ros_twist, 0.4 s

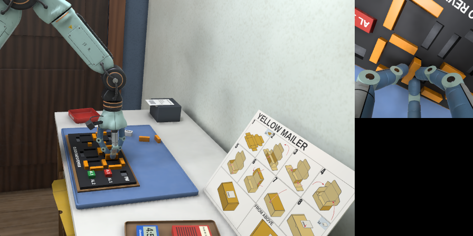R 427 8 900, 2 -6 -100, -20 98 -6, 10, tips 0 -17 147, 8 6 146, -10 7 145. Base. Camera 417 -1121 1463, 18 92 -35, 98 -15 10

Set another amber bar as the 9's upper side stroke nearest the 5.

twist: {linear: {x: 0.000, y: -0.001, z: -0.009}, angular: {x: -0.04, y: -0.03, z: -0.02}}
gripper: {position: 0.000}
thumb: {thumb_x: 0.000, thumb_y: 0.000, thumb_z: 0.000}
index: {index_x: 0.003, index_y: 0.001, index_z: 0.002}
middle: {middle_x: -0.003, middle_y: 0.000, middle_z: 0.002}
cmd_vel: {linear: {x: 0.000, y: 0.000}, angular: {z: 0.000}}
